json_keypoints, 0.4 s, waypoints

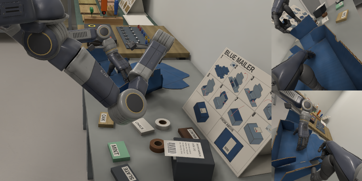R 566 -148 132, 13 17 -98, 60 77 21, 36, tips 15 11 112, 16 82 112, 6 43 75, -10 41 66, -22 39 60. L 550 24 11, 1 -2 -100, -12 99 -2, 96, tips 16 20 119, 21 -113 120, 4 -113 121, -12 -114 117, -28 -111 98. Base. Camera -312 -978 649, 62 64 -45, 74 -67 7
{"right": {"points": [550.1, -167.9, 249.1, 548.7, -169.3, 125.9, 582.4, -126.1, 137.8], "thumb": [14.8, 11.3, 112.1], "index": [15.5, 81.6, 112.3], "middle": [6.2, 43.2, 74.7], "ring": [-9.9, 40.7, 65.9], "little": [-21.6, 38.8, 59.6]}, "left": {"points": [549.5, 26.6, 130.9, 543.2, 81.3, 9.6, 557.6, -33.8, 12.4], "thumb": [16.0, 19.7, 118.8], "index": [21.0, -113.4, 120.1], "middle": [4.1, -113.3, 121.0], "ring": [-12.3, -114.4, 117.4], "little": [-28.2, -111.1, 97.5]}, "base": [0.0, 0.0, 0.000]}

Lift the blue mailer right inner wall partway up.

{"right": {"points": [552.9, -90.5, 257.5, 551.3, -91.8, 134.4, 587.8, -52.0, 145.9], "thumb": [14.8, 11.5, 111.8], "middle": [5.7, 43.7, 74.9], "ring": [-9.9, 40.7, 65.2], "little": [-21.4, 38.8, 59.6]}, "left": {"points": [549.6, 25.6, 120.2, 541.3, 83.5, 0.4, 556.1, -31.5, 0.0], "thumb": [19.0, 16.7, 119.8], "index": [21.1, -113.4, 119.9], "middle": [3.3, -105.3, 123.6], "ring": [-12.4, -114.3, 117.4], "little": [-28.0, -111.3, 97.7]}, "base": [0.0, 0.1, 0.001]}
